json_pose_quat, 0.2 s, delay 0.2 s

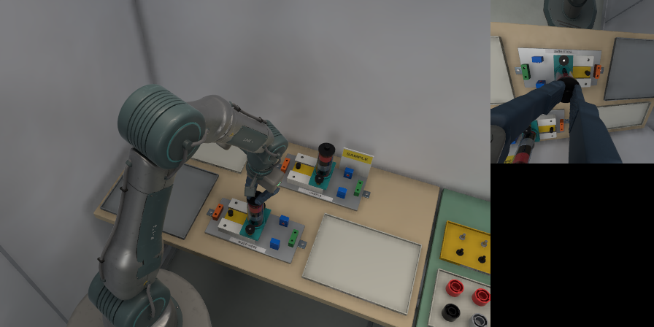R 456 -26 180, 0 15 -99, 7 99 15, 14. Base. Camera -148 -421 1261, 50 35 -79, 55 -84 -2
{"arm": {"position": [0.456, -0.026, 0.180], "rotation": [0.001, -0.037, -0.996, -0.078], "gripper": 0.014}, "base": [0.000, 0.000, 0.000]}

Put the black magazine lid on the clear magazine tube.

{"arm": {"position": [0.457, -0.026, 0.169], "gripper": 0.000}}
